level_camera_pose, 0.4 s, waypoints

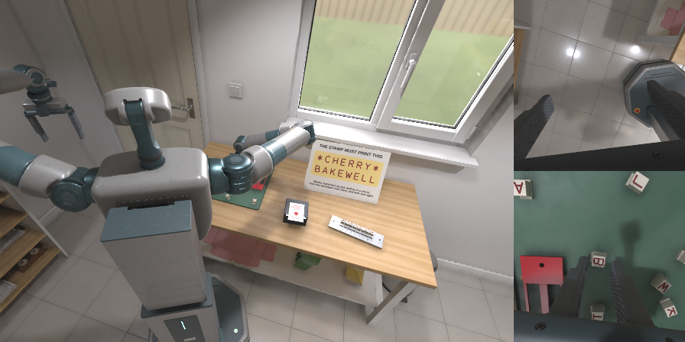R -46 1051 1066, 0 100 0, -92 0 38, 32. L -784 655 893, 0 100 0, 98 0 18, 128. Base. Camera 1112, 3 67 74, 100 -4 0
R488763516500600500408500538032 L304664473500600500598500518128 B500500500

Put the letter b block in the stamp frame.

R489770516499600499408500539032
